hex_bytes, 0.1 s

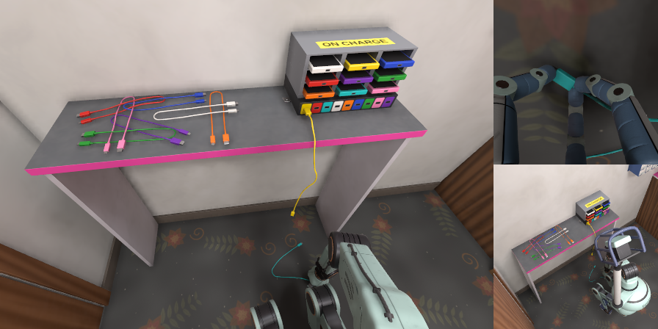R 335 1236 264, 0 100 -2, -93 0 36, 15, tips 0 -34 148, 6 3 145, -5 3 145. Base. Head -15 50. Camera 1253, 0 77 64, 100 0 0

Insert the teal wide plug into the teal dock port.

800800800800800800D6380080D7F67D67EF7D78297ED7CA800800800800800
